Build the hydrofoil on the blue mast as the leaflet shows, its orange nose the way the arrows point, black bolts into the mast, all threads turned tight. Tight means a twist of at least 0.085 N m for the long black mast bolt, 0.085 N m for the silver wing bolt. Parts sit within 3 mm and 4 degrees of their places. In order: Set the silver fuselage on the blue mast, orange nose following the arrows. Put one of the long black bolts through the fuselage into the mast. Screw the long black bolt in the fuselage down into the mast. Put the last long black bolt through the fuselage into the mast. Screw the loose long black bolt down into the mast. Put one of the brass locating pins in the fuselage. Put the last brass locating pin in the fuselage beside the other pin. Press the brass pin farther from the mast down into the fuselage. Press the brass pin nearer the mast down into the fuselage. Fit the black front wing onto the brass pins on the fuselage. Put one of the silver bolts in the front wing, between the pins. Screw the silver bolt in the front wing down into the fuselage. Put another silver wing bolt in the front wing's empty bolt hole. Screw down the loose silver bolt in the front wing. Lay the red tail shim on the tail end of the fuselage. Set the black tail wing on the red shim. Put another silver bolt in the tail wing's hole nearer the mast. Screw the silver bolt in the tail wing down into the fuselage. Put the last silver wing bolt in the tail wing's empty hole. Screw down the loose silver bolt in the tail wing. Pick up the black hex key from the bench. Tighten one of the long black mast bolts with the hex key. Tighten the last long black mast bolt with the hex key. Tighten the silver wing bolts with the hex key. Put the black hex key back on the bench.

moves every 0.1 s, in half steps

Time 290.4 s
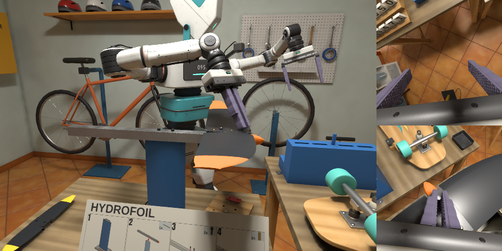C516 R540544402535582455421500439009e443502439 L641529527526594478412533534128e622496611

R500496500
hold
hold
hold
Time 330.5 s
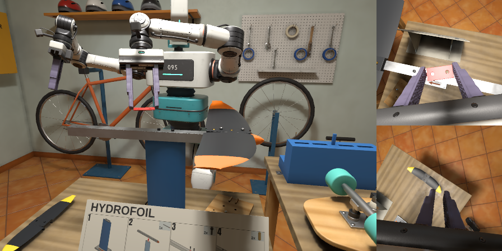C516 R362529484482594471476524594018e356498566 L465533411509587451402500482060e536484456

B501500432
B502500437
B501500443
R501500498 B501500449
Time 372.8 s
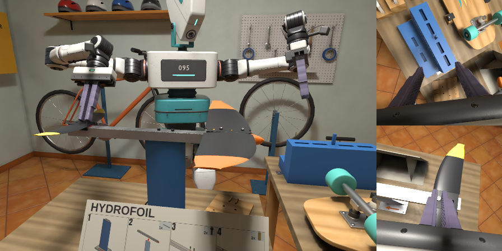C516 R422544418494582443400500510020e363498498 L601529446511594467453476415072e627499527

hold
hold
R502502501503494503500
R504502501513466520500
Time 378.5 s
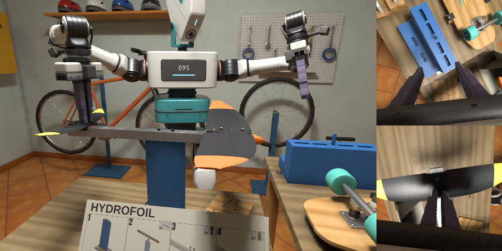C516 R422546420500600500548500588010e380481482 L601529446511594467453476415072e627499527

R500500500500432500500
R498502499500388500500e499508498
R498502499500380500500
R500500500500380500500
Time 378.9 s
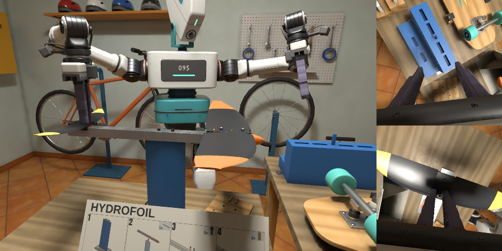C516 R422546420500600500483500598016e379483482 L601529446511594467453476415072e627499527

R500500500500380500500
R500500500500380500500e499506498
R500500500500380500500
R502500501500380500500
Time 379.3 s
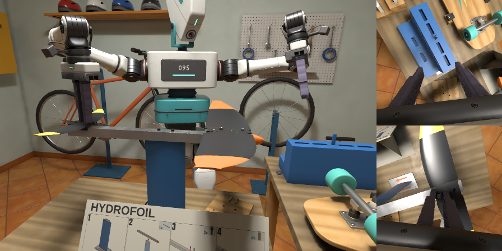C516 R422546420500600500412500548016e379485481 L601529446511594467453476415072e627499527

R500500500500380500500
R498500499500380500500
R500500500500380500500e498506499
R500500500500380500500
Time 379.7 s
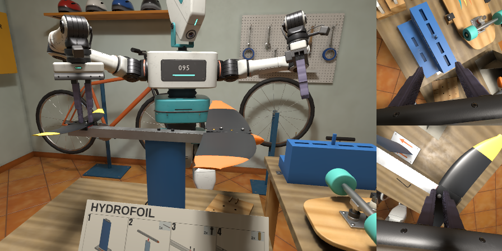C516 R422546420500600500408500461016e378488481 L601529446511594467453476415072e627499527

R500500500500380500500
R500500500501382498500e498506499
R500500500501382498500
R500500500500380500500
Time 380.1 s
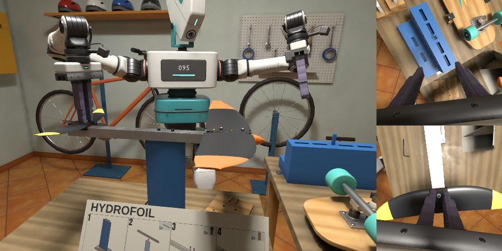C516 R422546420500600500472500404016e378489480 L601529446511594467453476415072e627499527

R500500500500380500500
R500500500500380500500e501504498
R500500500500380500500
R502500501500380500500
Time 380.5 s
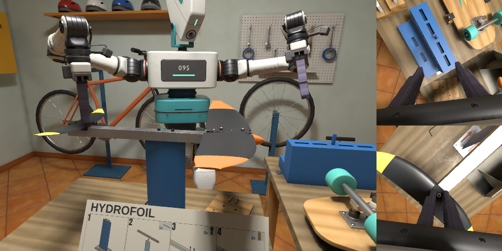C516 R422546420500600500558500419016e378491480 L601529446511594467453476415072e627499527

R500500500500380500500
R500500500500380500500e498504501
R500500500500382500484
R500500500500382500500
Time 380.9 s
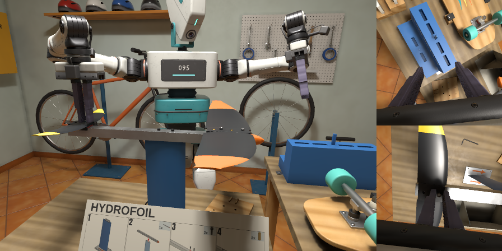C516 R422546420500600500600500494016e378493479 L601529446511594467453476415072e627499527

R500502500500388500500
R500500500500430500500
R500500500500474500500
Re499496502
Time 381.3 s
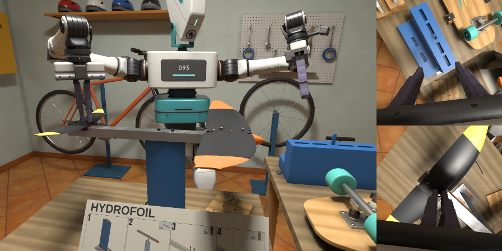C516 R422546420500600500589500546008e378494479 L601529446511594467453476415072e627499527

hold
hold
hold
R499500502500550500500
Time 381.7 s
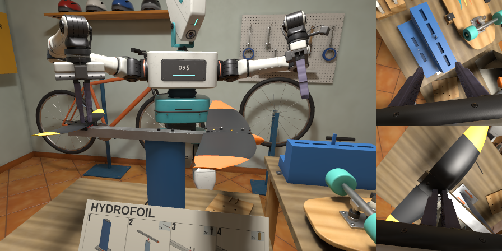C516 R422546420500600500589500546008e378493479 L601529446511594467453476415072e627499527

R501500502500600500500
R501500502500618500500e498490506
R501500502500618500500
R501500502500620500500
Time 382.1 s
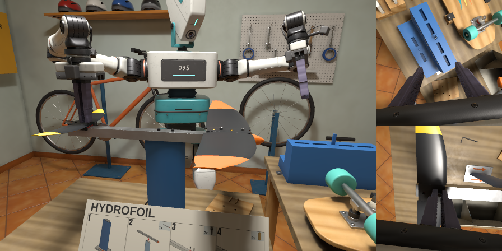C516 R422546420500600500595500468008e378492480 L601529446511594467453476415072e627499527

R501500502502620499500
R501500502501620498500e501490502
R501500502500620500500
R501500502500618500500
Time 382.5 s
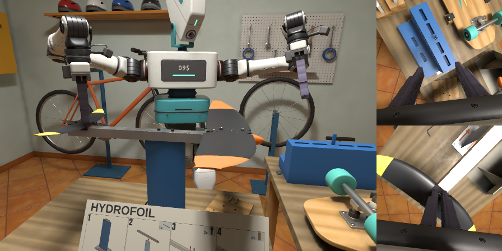C516 R422546420500600500534500406008e378491480 L601529446511594467453476415072e627499527

R501500502502618501500
R501500502502620501500e501488502
R501500502500620500500
R501500502500620500500
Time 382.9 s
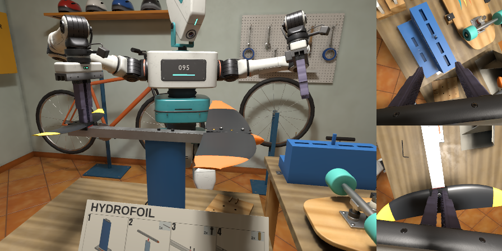C516 R422546420500600500448500415008e378489480 L601529446511594467453476415072e627499527

R502500501500620500500
R502500501500620500500e503488503
R502500501500620500500
R502500501500618500500
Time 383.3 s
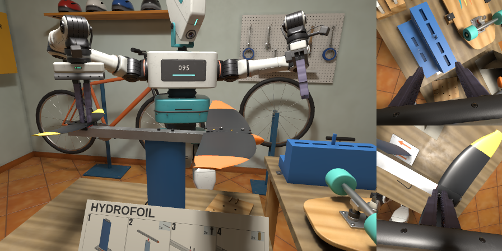C516 R422546421500600500401500488008e378487481 L601529446511594467453476415072e627499527

R502500501500618500500
R502500501500620500500e501488504
R502500501500620500500
R500500500500620500500
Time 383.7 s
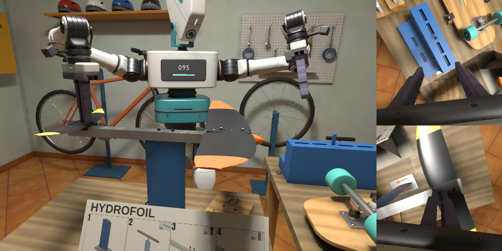C516 R422546420500600500428500570008e379485481 L601529446511594467453476415072e627499527

R499500502500620500500e503488505
R499500502500620500500
R499500502500620500510
R499500502502620501508
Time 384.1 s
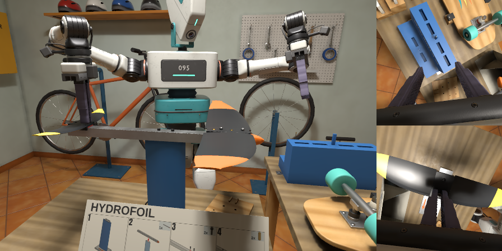C516 R422546420500600500510500600008e379483482 L601529446511594467453476415072e627499527

R499500502502602501500e506486502
R501500502500520500500
R500500500500432500500
R498502499500388500500
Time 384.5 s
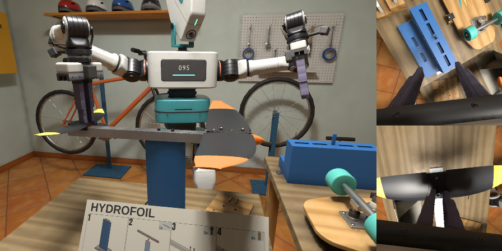C516 R422546421500600500527500596016e379482482 L601529447511594467453476415072e627499527

R498500499500380500500
R500500500500380500500e499506498
R500500500500380500500
R500500500500380500500
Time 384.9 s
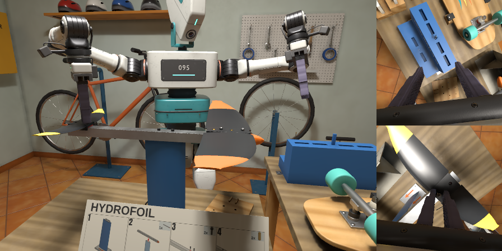C516 R422546421500600500442500581016e379485482 L601529446511594467453476415072e627499527

R500500500500380500500
R500500500500380500500e498508499
R500500500500380500500
R500500500501380498500
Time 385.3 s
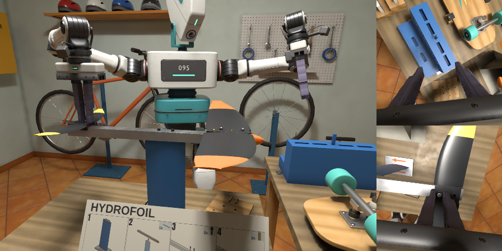C516 R422546421500600500400500505016e378487481 L601529446511594467453476415072e627499527

R500500500501382498500
R500500500500382500500e498504499
R500500500500380500500
R500500500500380500500
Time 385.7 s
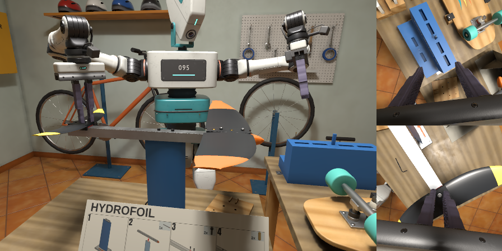C516 R422546421500600500434500425016e378489480 L601529446511594467453476415072e627499527

R500502500500380500500
R500500500501380498500e501504498
R500500500501380498500
R501498498498380499500
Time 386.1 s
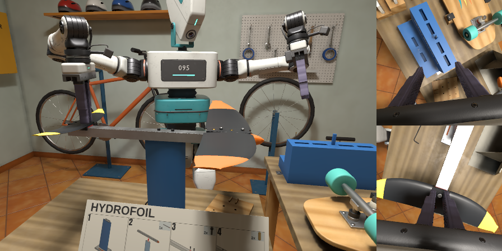C516 R422546421500600501517500401016e378490480 L601529446511594467453476415072e627499527

R500500500498380499500
R500500500500380500500e501502498
R500500500500382500500
R500500500500382500500
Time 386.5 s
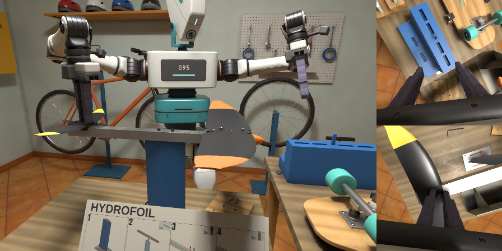C516 R422546421501600500588499452016e377492480 L601529446511594467453476415072e627499527

R500502500500380500484
R500500500500380500500e500502500
R500500500500388500500
R500500500500430500500
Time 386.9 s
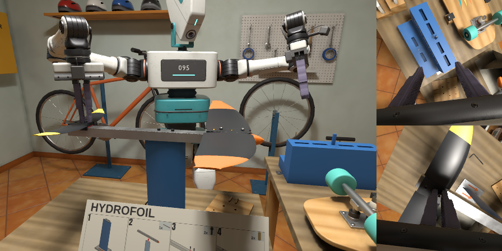C516 R422546421500600500593499536009e377493479 L601529446511594467453476415072e627499527

R502500501500474500500
hold
hold
hold
hold
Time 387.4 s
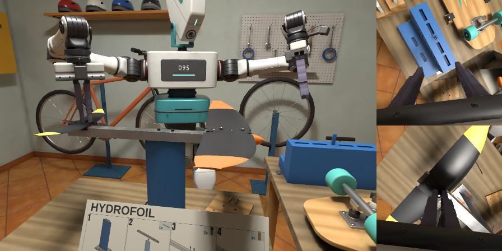C516 R422546421500600500588500547008e378493479 L601529446511594467453476415072e627499527

R502500501500550500500
R502500501500600500500
R502500501500618500500e501490502
R502500501500620500500
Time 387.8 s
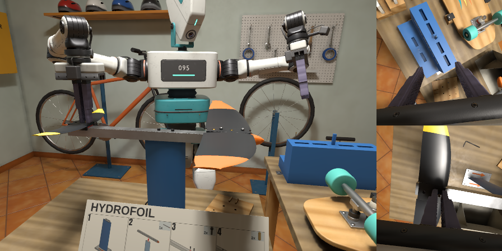C516 R422546421500600500598500479008e378493480 L601529446511594467453476415072e627499527

R500500500500620500500
R500500500500620500500
R500500500500620500500e502490501
R500500500500620500500
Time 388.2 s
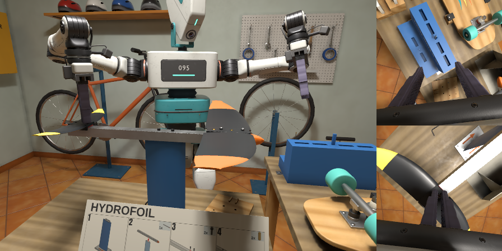C516 R422546420500600500544500410008e378491480 L601529446511594467453476415072e627499527

R500500500500620500500
R499500502502620501500
R499500502502620501500e501488504
R499500502500618500500
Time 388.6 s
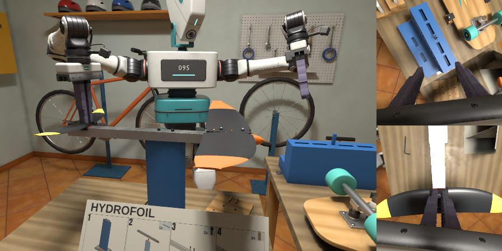C516 R422546420500600500458500409009e378490480 L601529446511594467453476415072e627499527

R499500502500618500500
R499500502502620501500
R499500502502620501500e503488503
R501500502500620500500
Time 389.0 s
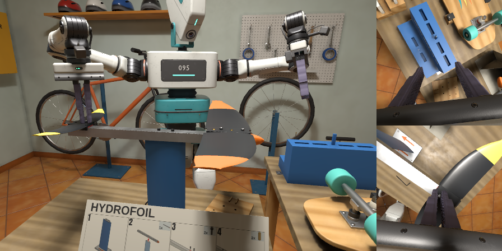C516 R422546420500600500403500476009e378488481 L601529446511594467453476415072e627499527

R501500502500620500500
R501500504502620501500
R501500504502620501500e503486503
R501500502502618501500
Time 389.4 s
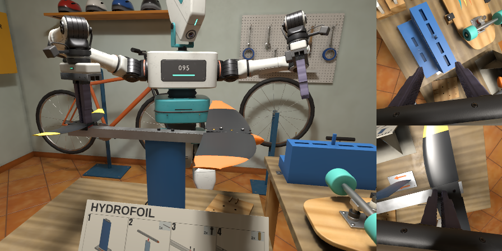C516 R422546420500600500421500561008e378486482 L601529446511594467453476415072e627499527

R501500502500618500500
R501500502500620500500
R501500502501620498500e503486503
R503500503501620498510
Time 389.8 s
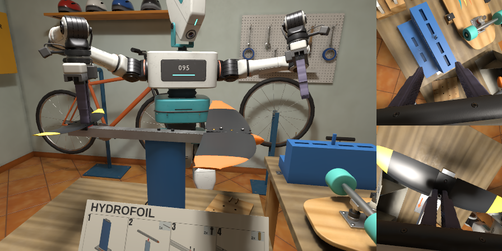C516 R422546420500600500498500600009e379484482 L601529446511594467453476415072e627499527

R503500503502620501507
R502500501502602501500
R502500501500520500500
R502500501501432498500
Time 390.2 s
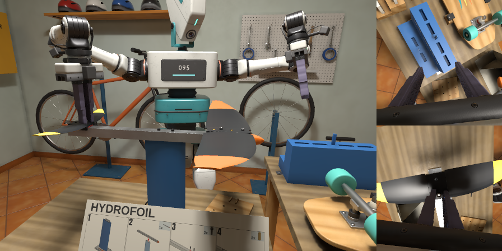C516 R422546421500600500537500593016e379482482 L601529447511594467453476415072e627499527

R500500500501388498500e499508498
R500500500500380500500
R500498500500380500500
R500500500500380500500
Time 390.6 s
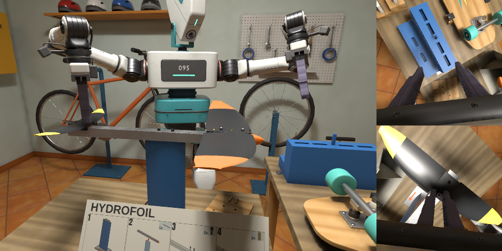C516 R422546421500600501451500587016e379485482 L601529447511594467453476415072e627499527

R498502499500380500500e496508499
R500500500498380499500
R500500500498380499500
R500500500500380500500
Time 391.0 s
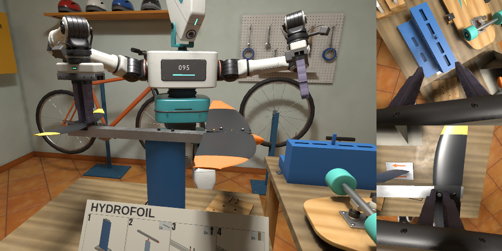C516 R422546421500600500401500516016e378487481 L601529446511594467453476415072e627499527

R500500500500380500500e501504498
R500500500500382500500
R500500500500382500500
R500500500500380500500
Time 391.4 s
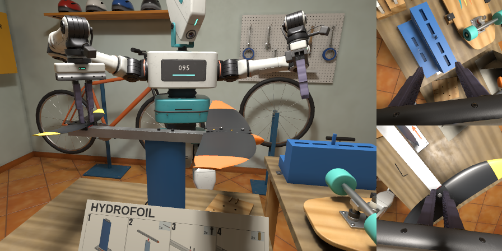C516 R422546421500600500426500433016e378489481 L601529447511594467453476415072e627499527

R500500500500380500500e498506499
R500500500500380500500
R500500500501380498500
R500500500501380498500
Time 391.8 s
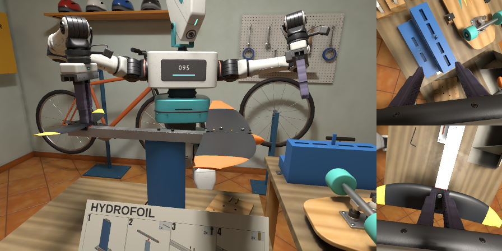C516 R422546421501600500506500400016e378491480 L601529446511594467453476415072e627499527

R500500500500380500500e501502498
R500500500500380500500
R500500500500380500500
R500502500500382500500
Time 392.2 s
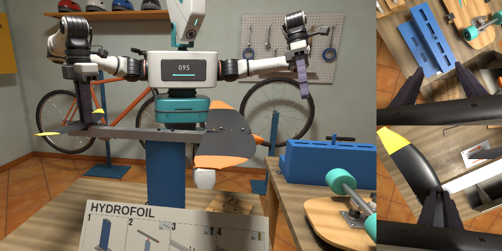C516 R422546421500600500582500442016e377492480 L601529446511594467453476415072e627499527

R500500500500382500500e501504498
R500500500500380500484
R500498500498380499500
R500500500500388500500
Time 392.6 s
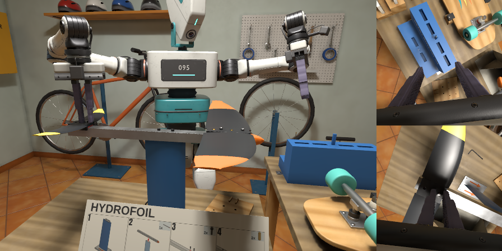C516 R422546421500600500596500527009e377494479 L601529446511594467453476415072e627499527

R500502500500430500500e499498502
R502502501500474500500
hold
hold
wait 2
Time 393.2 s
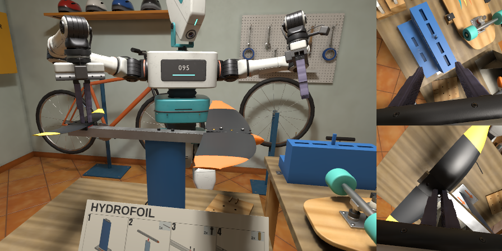C516 R422546421500600500588500547008e377493479 L601529446511594467453476415072e627499527

R502502501500550500500
R502502501500600500500
R502502501500620500500
R502502501500620500500e502492501
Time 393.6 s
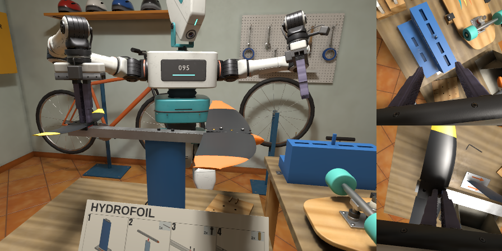C516 R422546421500600500600500490008e377493479 L601529446511594467453476415072e627499527

R502502501500620500500
R500502500501620498500
R500502500501620498500e502492501
R500502500500620500500
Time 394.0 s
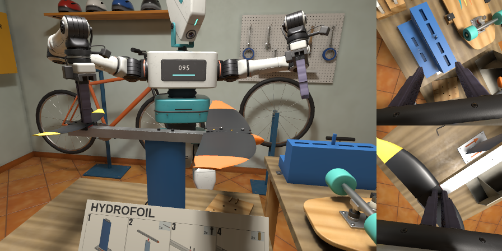C516 R422546421500600500554500416008e378491480 L601529446511594467453476415072e627499527

R500502500500620500500
R499502502502620501500
R499502502502620501500e501488504
R499502502500620500500
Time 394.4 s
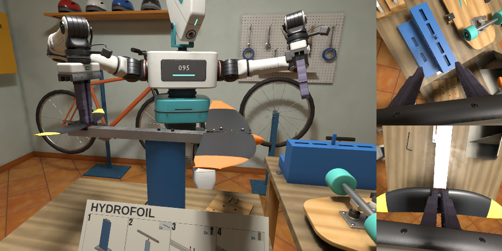C516 R422546420500600500468500405008e378490480 L601529446511594467453476415072e627499527

R499502502500620500500
R499502502500620500500
R499502502502618501500e501490504
R501502502502618501500
